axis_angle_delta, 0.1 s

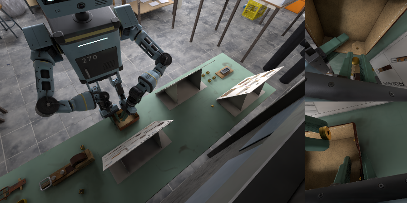R 414 -64 819, 65 7 -76, 15 -99 4, 24. L 440 -19 882, 16 -62 -76, 99 14 10, 17. Base. Camera 928 -102 1795, -46 30 -83, 50 86 3

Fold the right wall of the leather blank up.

right position: -0.3 -0.3 -1.2; rotation: -0.79 0.62 -0.07 1.4; gripper: 2.1
left position: 0.0 -0.3 -1.1; rotation: -0.50 0.80 0.33 1.5; gripper: 0.0
base: 0.0 0.0 0.0
